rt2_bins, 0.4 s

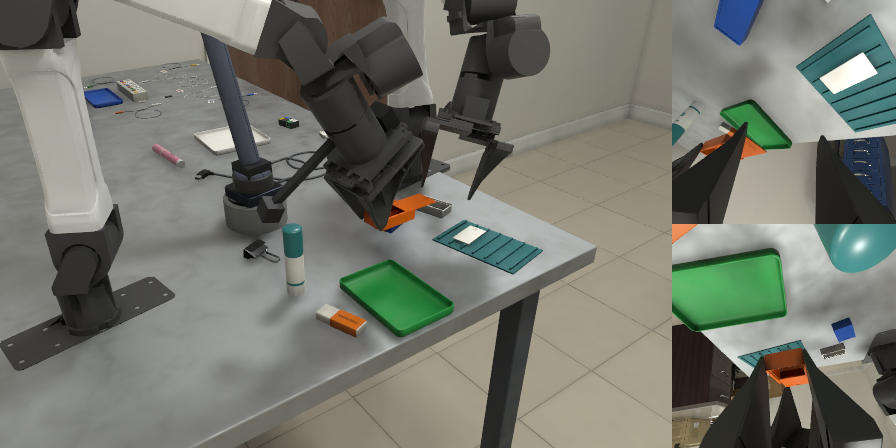R 250 1 99, 4 55 -83, -99 10 2, 35. L 260 150 95, 9 -48 -87, 81 55 -21, 65. Camera 684 -465 440, -64 60 -48, 69 72 -2

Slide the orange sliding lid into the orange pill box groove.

0 128 128 128 128 128 128 173 131 138 120 155 156 225 11
